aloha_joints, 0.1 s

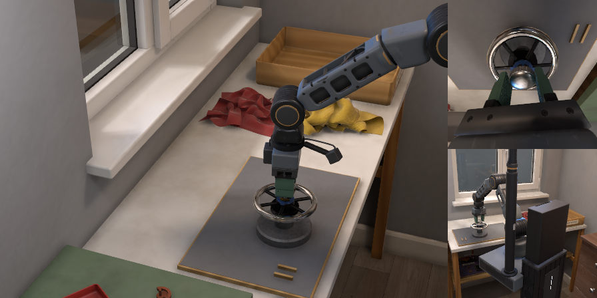R joints 9 34 93 0 53 0, 548 -76 137, 0 0 -100, 16 99 0, 43. Torso joints 496. Base. Camera 649 1196 1018, 2 -85 -53, -100 -2 -1
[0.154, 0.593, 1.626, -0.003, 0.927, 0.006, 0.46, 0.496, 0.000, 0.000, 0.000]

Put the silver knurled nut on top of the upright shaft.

[0.153, 0.594, 1.627, -0.002, 0.925, 0.000, 0.34, 0.496, 0.000, 0.000, 0.000]
